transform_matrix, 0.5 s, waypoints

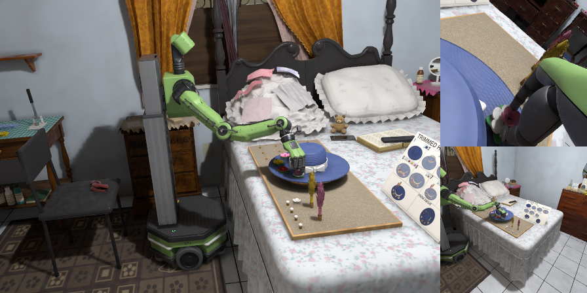R 562 -632 111, 3 -5 -100, 25 -97 5, 14, tips 15 25 124, 15 65 125, 6 43 71, -10 40 63. Base. Camera 139 -2205 872, 5 93 -36, 99 -8 -7
matrix: 0.968 0.247 0.033 0.562 0.249 -0.967 -0.046 -0.632 0.020 0.052 -0.998 0.111; gripper: 0.014; thumb: 0.015 0.025 0.124; index: 0.015 0.065 0.125; middle: 0.006 0.043 0.071; ring: -0.010 0.040 0.063
base: 0.000 0.000 0.000

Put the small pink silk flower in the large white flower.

matrix: 0.968 0.248 0.033 0.562 0.249 -0.967 -0.046 -0.633 0.020 0.052 -0.998 0.111; gripper: 0.019; thumb: 0.015 0.021 0.124; index: 0.015 0.070 0.126; ring: -0.010 0.040 0.064
